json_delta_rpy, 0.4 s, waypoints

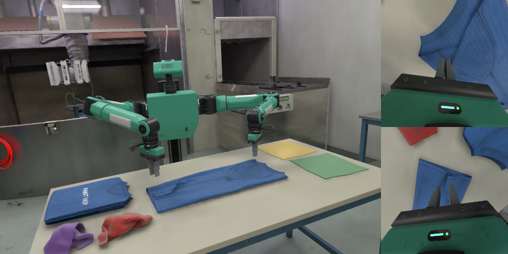R 681 -151 937, -1 0 -100, -75 -67 0, 22. L 477 399 885, -1 0 -100, 76 -65 0, 3. Base. Camera 1737 -129 1383, -96 14 -23, 16 98 -7

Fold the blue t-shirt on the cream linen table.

{"left": {"position": {"x": -7.8, "y": -11.8, "z": 54.4}, "rotation": {"roll": 0.1, "pitch": -0.1, "yaw": -13.2}, "grip": 0.06}, "base": {"forward": 0.0, "left": 0.1, "turn_left": 0.0}}
